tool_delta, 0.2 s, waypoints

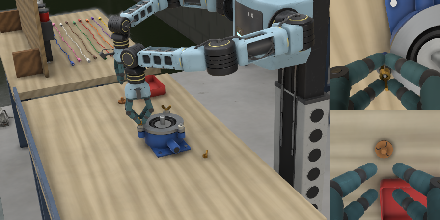R -212 807 2034, 0 100 0, -33 0 94, 17, tips 19 -17 131, 19 17 131, -19 17 131, -19 -17 131. L -135 803 1659, 0 100 0, 99 0 14, 0, tips 19 6 130, 19 -7 130, -19 -7 130, -19 10 131. Base. Camera 907, -3 42 90, 100 6 0

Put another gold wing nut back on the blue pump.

R500500500500500498501t500500500i500500500m500500500r500499500 L498503500500500561500t500499499i500503498m500502499r500494498 B500500500
